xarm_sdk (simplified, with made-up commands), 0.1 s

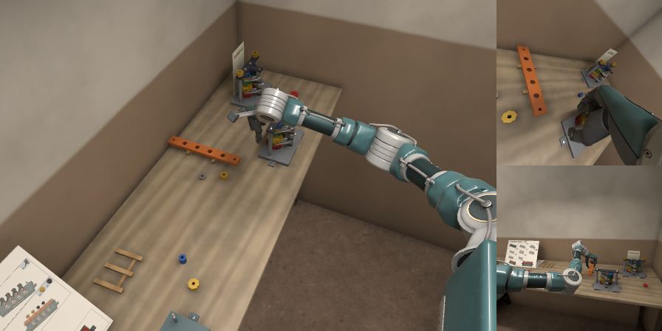R 637 -474 144, -1 -5 -100, 64 -76 3, 27, tips 15 17 125, 15 75 126, 6 44 74, -10 40 66, -22 39 59. Base. Camera 318 313 924, 27 -62 -74, -92 -40 0
arm.set_servo_cartesian([637.2, -473.6, 144.0, 178.0, 2.1, 40.0])
arm.set_gripper_position(239)
arm.move_thumb(14.8, 17.3, 124.6)
arm.move_index(15.3, 75.0, 125.7)
arm.move_middle(6.3, 43.5, 74.4)
arm.move_ring(-9.8, 40.1, 65.7)
arm.move_little(-21.6, 38.9, 59.3)
base.move(0.0, 0.0, 0.0)

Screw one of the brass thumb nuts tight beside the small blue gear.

arm.set_servo_cartesian([659.9, -430.1, 116.0, 178.6, 0.8, 54.6])
arm.set_gripper_position(122)
arm.move_thumb(15.8, 28.3, 122.6)
arm.move_index(16.3, 59.0, 122.7)
arm.move_middle(6.3, 43.5, 71.4)
arm.move_ring(-9.8, 40.1, 63.7)
arm.move_little(-20.6, 38.9, 57.3)
base.move(0.1, 0.0, 0.0)
